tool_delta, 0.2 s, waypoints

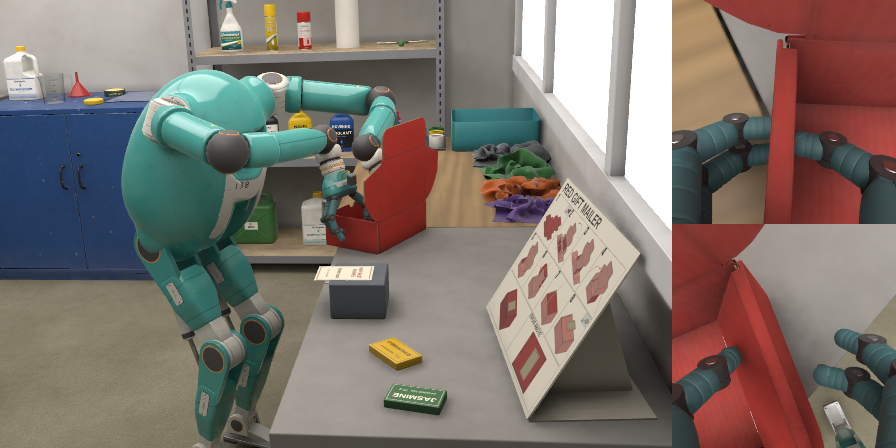R 18 610 1867, 29 91 -29, -82 8 -57, 65, tips 0 -43 145, 12 48 147, -12 29 132. L 178 644 2028, 52 80 -32, -58 6 -81, 4, tips 0 12 129, 12 -10 129, -12 -9 131. Base. Camera 1463, -1 30 95, 100 4 0

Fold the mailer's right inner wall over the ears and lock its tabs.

R506495507503508481494t500504500i500497500m500498498 L492500511501504501496t500483488i500511493m500519488 B500500500
